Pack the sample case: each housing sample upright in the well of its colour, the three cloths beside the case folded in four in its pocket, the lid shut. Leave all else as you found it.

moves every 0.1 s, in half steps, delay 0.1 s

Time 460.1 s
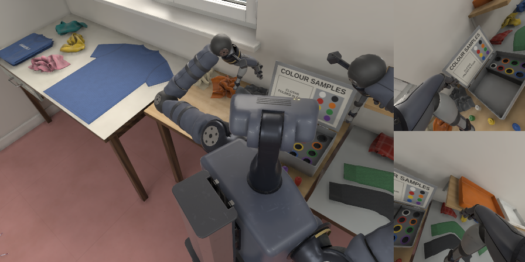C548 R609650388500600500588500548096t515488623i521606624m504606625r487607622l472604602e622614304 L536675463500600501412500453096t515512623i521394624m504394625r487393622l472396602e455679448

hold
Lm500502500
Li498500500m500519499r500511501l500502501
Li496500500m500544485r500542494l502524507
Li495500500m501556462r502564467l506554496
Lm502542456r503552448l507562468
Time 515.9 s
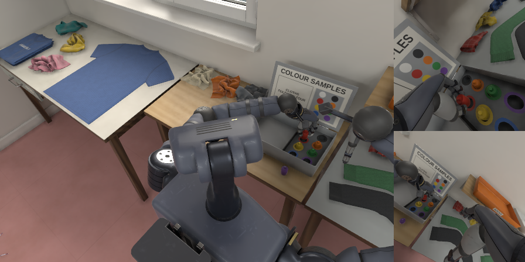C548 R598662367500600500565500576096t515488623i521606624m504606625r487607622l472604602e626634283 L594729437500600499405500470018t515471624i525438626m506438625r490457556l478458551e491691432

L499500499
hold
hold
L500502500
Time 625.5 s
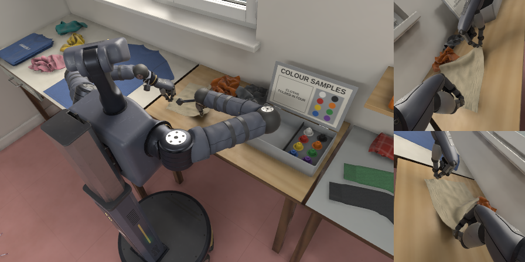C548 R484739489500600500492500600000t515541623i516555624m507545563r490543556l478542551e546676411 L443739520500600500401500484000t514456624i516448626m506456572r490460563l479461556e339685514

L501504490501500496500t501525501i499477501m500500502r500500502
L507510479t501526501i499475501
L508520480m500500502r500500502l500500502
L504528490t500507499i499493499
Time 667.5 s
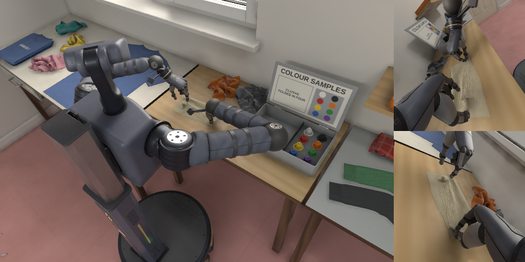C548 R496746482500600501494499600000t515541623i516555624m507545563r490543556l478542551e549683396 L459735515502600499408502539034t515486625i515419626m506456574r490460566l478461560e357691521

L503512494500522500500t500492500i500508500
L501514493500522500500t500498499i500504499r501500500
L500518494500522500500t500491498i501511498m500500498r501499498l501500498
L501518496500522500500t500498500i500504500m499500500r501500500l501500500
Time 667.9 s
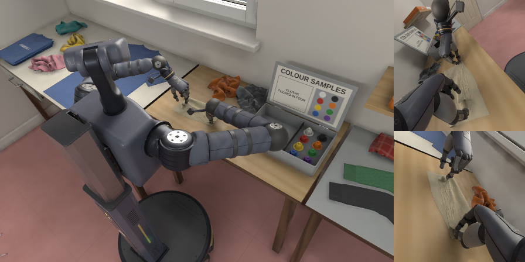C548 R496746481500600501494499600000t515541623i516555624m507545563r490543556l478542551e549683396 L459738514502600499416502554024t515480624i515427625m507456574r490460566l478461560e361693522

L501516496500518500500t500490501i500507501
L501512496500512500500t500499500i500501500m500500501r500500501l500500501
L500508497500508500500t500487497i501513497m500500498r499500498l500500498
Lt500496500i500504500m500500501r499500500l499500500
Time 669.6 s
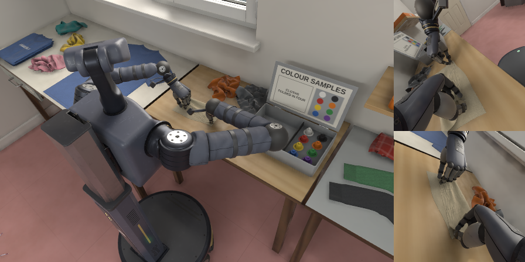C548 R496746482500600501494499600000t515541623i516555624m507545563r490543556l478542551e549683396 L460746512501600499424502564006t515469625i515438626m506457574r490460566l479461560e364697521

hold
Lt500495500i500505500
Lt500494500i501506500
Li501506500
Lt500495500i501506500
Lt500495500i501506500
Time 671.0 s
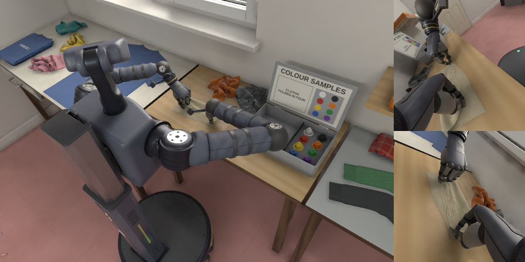C548 R496746481500600501494499600000t515541623i516555624m507545563r490543556l478542551e549683396 L460746512502600499424502565000t515461625i517447626m506457572r490460564l479461558e364697521

Lm500500497r500500497
Lm500500497r500500497l500500498
Lm500500497r500500497l500500498
Lm500500497l500500498
Lm500500497r500499497l500499498
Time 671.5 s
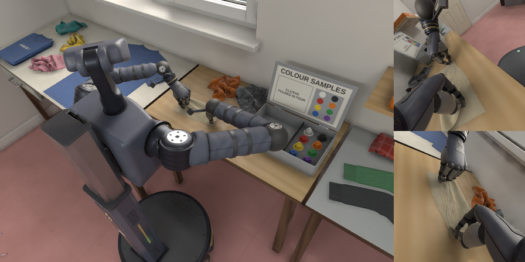C548 R496746481500600501494499600000t515541623i516555624m507545563r490543556l478542551e549683396 L460746512502600499424502564000t515461625i517447626m506456567r490460560l479460554e364697521

R500498500t502516493i503483493m500500502r500499502l500499501 L499494499m500500497l500499498
R500496500t501502499i501496499m500498507r500498506l501498505 L497488500e499488504
R500496500t500492501i499506501m500499507 L496478501m500499498r499499499l500499499
R500496500t500490502i499507501m499499508r500498508l501499507 L493470501500498500500
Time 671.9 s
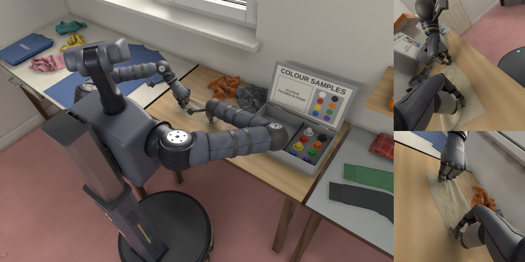C548 R496746482500600501494499600000t515541623i516555624m507545565r490542558l478540552e550682396 L459745512501600499424502565000t515461625i517447626m506456564r490459557l479459552e364696521

Rt500487502i499511501r500499505 L492468506500488500500t503475489i504523489m500500502r500500501l500500501
R500496500t500493501i499506501m500499504r500499503 L490470510500480500500t501489496i501509496m500500506r500499504l500501503
Rt500495500i499505500m500500502r500500501l500500501 L489472514500476500500t500501499i499498499r500501505l501502507
R500496500e501492501 L487476518500474500500m500500506
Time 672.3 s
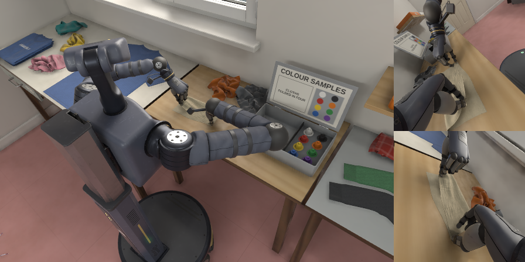C548 R496745482500600501494499600009t515529625i516564625m506544573r490540565l479539559e550682396 L458739513502600499419502558000t515461625i516446626m506456566r490459558l478459553e361693521

R500496497t500497500i500503500e501490501 L486478523500474500500t501504499i500496499m500500502r500502504
R500494497t500498500 L486480523500474500500t501505500i500495500m500500502r500501503l500500502
R500490497 L486482523500474500500t500504500m500500502r500500502
R500484500 L487484521500474500500r500500502
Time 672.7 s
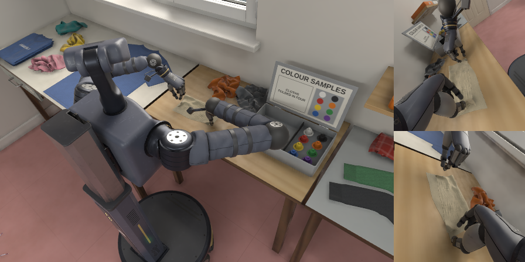C548 R496744481500600501494499600014t515527624i515566625m506544574r490540566l479539559e550681396 L455734517502600499409502542000t515464624i516443625m506456571r490460564l479461559e355690521

R497480503 L489486520500474500500t500501500i499499500m500500502
R497478506 L490486518500474500500t500502500i499498500m500500502
R496474513500492500500 L490486518500474500500
R493472518500484500500 L492486517500474500500t500502500i500498500
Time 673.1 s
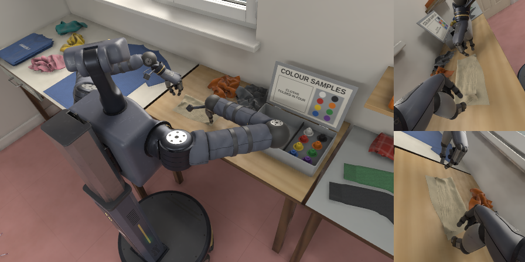C548 R495740482500600501494499600014t515526624i515567625m506544574r490540566l479539559e550679397 L452731522502600499403502524003t515466624i516440625m506456573r490460566l479461559e350687520

R490474521500478500500 L493488516500474500500
R489480523500474500500 L493490516500474500500t500502500i500498500
R487486521500474500500 L493490516500474500500
R490490518501478501500 L493490516500474500500t500502500i499498500
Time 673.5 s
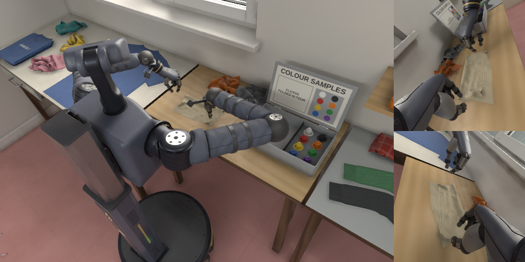C548 R493735486500600501479499598014t515526624i515567625m506544574r490540566l479539559e550674400 L451728525502600500400502504006t515468624i516438625m506456574r490460566l479461559e347685519

R494494511501486501500 L493492513501478501500
L496494510501482501500t500501500
L499496507500486500500i500499500
L499498504500490500500
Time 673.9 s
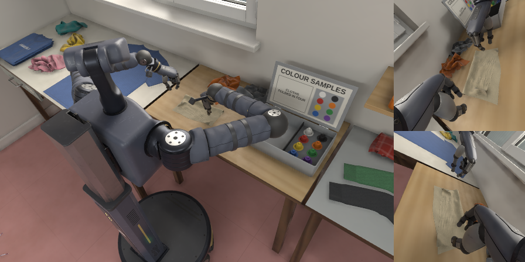C548 R492734489500600502468498595014t515526624i515567625m506544574r490540566l479539559e549673403 L449726528502600501401502488009t515470624i515437625m506456574r490460566l479461559e345684518

hold
hold
hold
Rt500499500i500502500m500500501
Rt500491502i500512502m500501510
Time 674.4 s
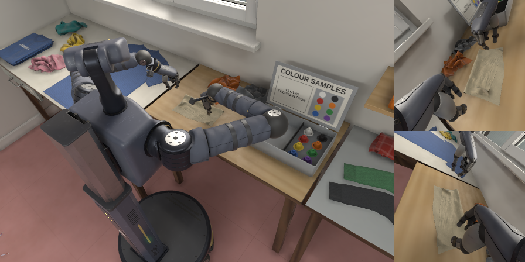C548 R492734489499600502468498595014t515526624i515567625m506544574r490540566l479539559e549673402 L449726529502600501401502483009t515470624i515436625m506456574r490460566l479461559e345684518

Rt500477502i501524502m499513534
Rt500468499i504532499m499542547
Rt500470497i508526497m499553538
Ri506516497m501548518
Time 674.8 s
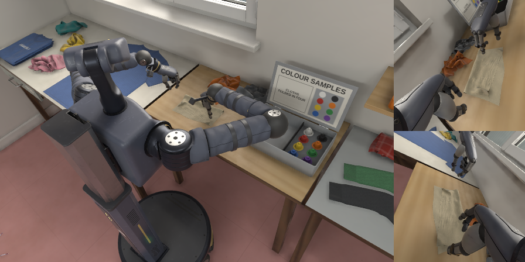C548 R492734489499600502468498595078t515496625i519599626m505578622r490540566l479539559e549673402 L449726529502600501401502483009t515470624i515436625m506456574r490460566l479461559e345684518

Ri504506498m501527502
Rm501513499
hold
hold
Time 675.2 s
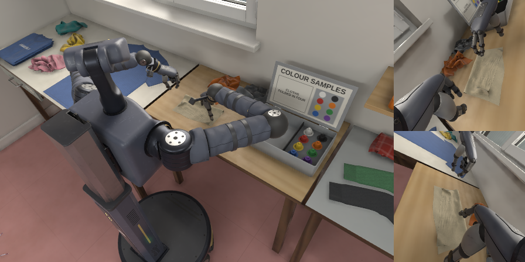C548 R492734489499600502468498595096t515488623i523602626m506605625r490540566l479539559e549673402 L449726529502600501401502483009t515470624i515436625m506456574r490460566l479461559e345684518

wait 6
R497500503500498500500t500501501i501504499m500499501
R494500506500494500500t500503501i501502500m500497501
R492500511500488500500
R487500518500482500500t500505501i500497500m500496500
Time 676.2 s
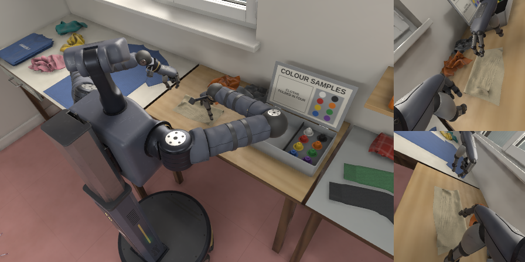C548 R491734489499600502466498594096t515488623i524603625m506606625r490540566l479539559e549673403 L449726529502600501401502483009t515470624i515436625m506456574r490460566l479461559e345684518

R483500523500478500500t500503501m500501500e489488531
R480500526500476500500t500507502i500496501m500497500
R480498528500474500500t500504500i500497500
R480500528500474500500i500495500m500492500
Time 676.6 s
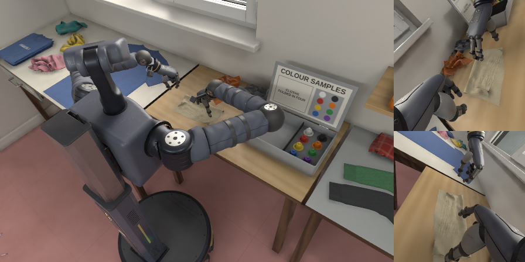C548 R488734494499600501453499588093t515493625i524600625m506604626r490540566l479539559e547671409 L449726529502600501401502483009t515470624i515436625m506456574r490460566l479461559e345684518

R480500528500474500500m500496500
R482502527500474500500t500502500i500496500m501496500
R483504528500474500500t500504500i500496500m501496500
R483506528500476500500i500495500m500496500
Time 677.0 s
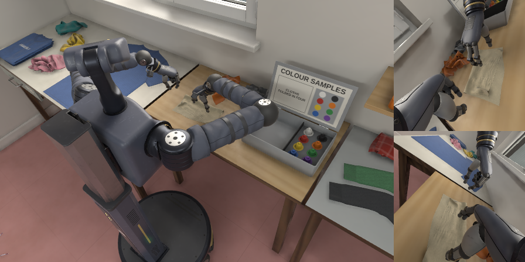C548 R484734500499600501436499577084t515497625i524595625m506597626r490540566l479539559e544672416 L449726529502600501401502483009t515470624i515436625m506456574r490460566l479461559e345684518

R486514526501478501500t500503500m500496500
R489520523500482500500t500503500m500495500
R493520516500488500500t500503500i500498500m500498500
R494512509500494500500t500513500i500493500m500494499r500501498l500500498
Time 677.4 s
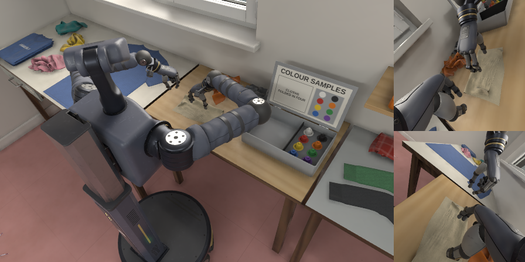C548 R481737505499600500425499566074t515502625i523590625m506592626r490540566l479539559e539677423 L449726529502600501401502483009t515470624i515436625m506456574r490460566l479461559e345684518

R497506503t500502500i500499500m500498500r500500501l501500500
Rt500511500i500495500m500493499r500500499l500500499
Rt500495500i500504500m500501500r500500501l500500501
Rm500502500
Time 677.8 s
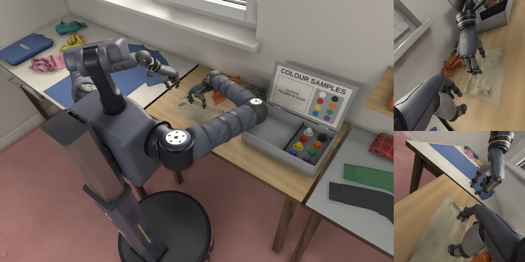C548 R480739507499600500423499564060t515511625i523585626m506586625r490540565l479539559e538678424 L449726529502600501401502483009t515470624i515436625m506456574r490460566l479461559e345684518

hold
Rt500498499i500501500m500501500
R497498503 L497500503
R493498504t500502500i500497500m500497500 L492498509
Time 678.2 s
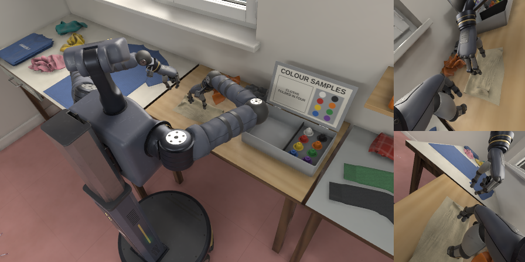C548 R480739507499600500423499564069t515505625i524589626m506589625r490540566l479539559e538678424 L449726529502600501401502483009t515470624i515436625m506456574r490460566l479461559e345684518

R486496506t500503500i500498500 L483498514500498500500
R480494506t500509500i500496500m500495500r500500498l500500498 L476496519500496500500
R475494509t500501500i500501500m500499500r500500501l501500500e490488516 L473496521
R472496509t500505500i500497500m500497500r499500500 L472496523500498500500
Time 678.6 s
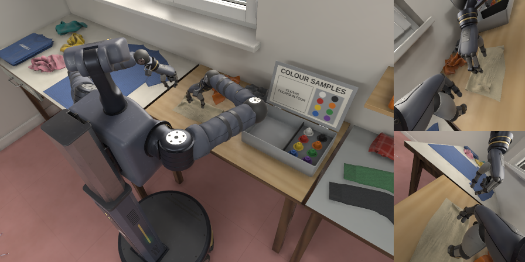C548 R478738508499600500423499564063t515509624i523587626m506586625r490540565l478539559e537678426 L446726532502600501402502482009t515470624i515436625m506456574r490460566l479461559e343682517

R470496510t500502500m500497500r500500501l500500501 L473496524500498500500
R470496510t500504500i500492500m500495500 L475496523500498500500
R470496510t500504500i500496500m500495500 L482498516500498500500
R470498510t500504500i500495500m500495500 L487500510
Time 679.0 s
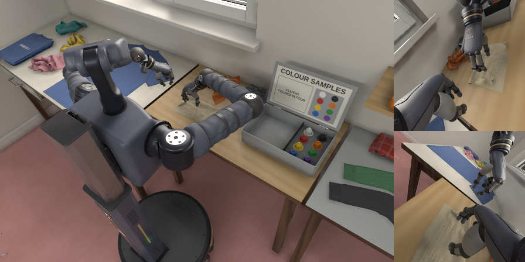C548 R471737510499600500423499564055t515513624i523583626m506582625r490540566l479539559e534676430 L441725537502600500402502481009t515470624i515436625m506456574r490460566l479461559e338680515

R469500512t500504500i500495500m500495500
R466502512t500504500i500495500m500495500
R463504512t500504500i500495500m500495500
R463504512t500504500i500494500m500495500
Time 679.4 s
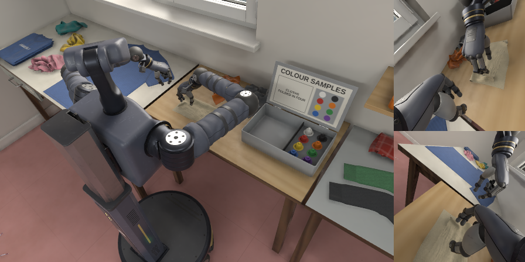C548 R465737512499600500423499564044t515517624i523577626m506576625r490540566l478539559e530677434 L439725538502600500402502480009t515470624i515436625m506456574r490460566l479461559e337680514

R468506510501502499500t500504500i500494500m500495500
R475508509t500504500i500494500m500495500e483492517 L500498500
R483510506t500504500i500495500m500495500e487496513
R490514504t500504500i500496500m500496500 Le497494500
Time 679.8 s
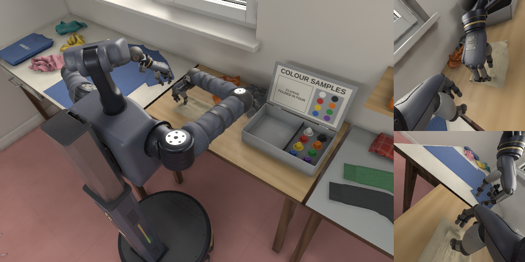C548 R457739515499600501424499565031t515522624i523569626m506569625r490540566l478539559e525676439 L439725538502600500402502480009t515470624i515436625m506456574r490460566l479461559e337680514

R494522500t500504500
R499524499t500502500i500498500
R499520499t500507498i500496499m500496499r500500499l501500499
R500512500t500503499i500498499m500499499r499500500l501500500
